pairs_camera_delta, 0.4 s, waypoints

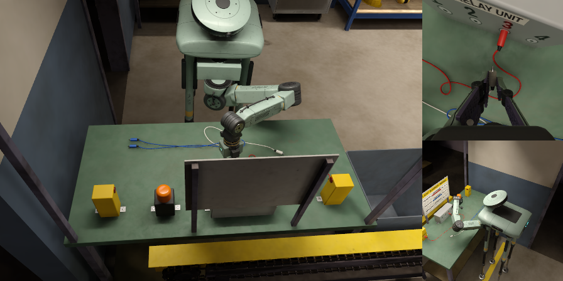R 78 108 1345, -1 70 71, -92 27 -27, 14. Base. Camera 1187, 5 -64 -77

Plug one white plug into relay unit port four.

position x=-48 y=+47 z=-20 rotation rx=-1.2 ry=+8.9 rz=+11.6 grip=-14 | base forward=+0 left=+0 turn_left=+0.0
